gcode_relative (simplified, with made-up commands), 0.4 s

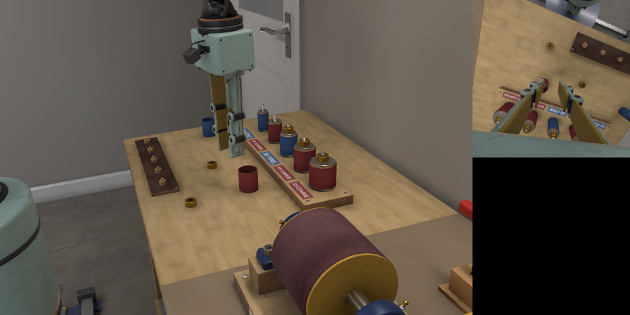R -3 -561 910, 1 -1 -100, 98 21 0, 41. Base. Camera -930 -314 1300, 88 -24 -41, -29 -95 -6

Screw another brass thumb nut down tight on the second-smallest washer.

G91 G1 X-27.9 Y68.4 Z-13.2 A-0.1 B-0.1 C14.3 S41.1
